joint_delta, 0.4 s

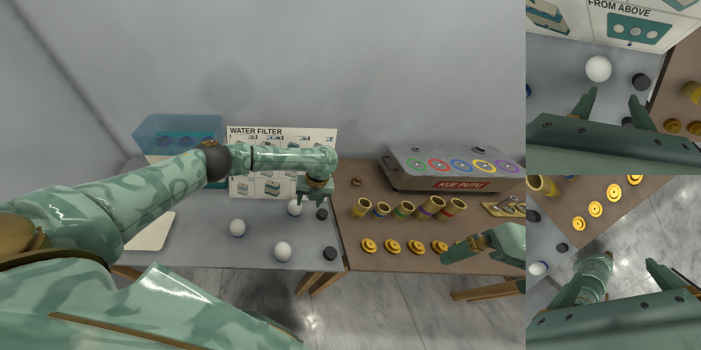R joints 94 72 -88 124 -126 110 -163, 385 -318 270, 0 0 -100, 0 -100 0, 110. L joints 74 8 -86 67 99 -97 106, 520 23 106, 1 -1 -100, 29 -96 1, 57. Torso joints 344. Base. Head 24 48. Camera 136 31 639, 61 27 -74, 41 -91 0

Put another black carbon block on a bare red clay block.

R501500500503499502503500 L500502499504500499502500 B529441502
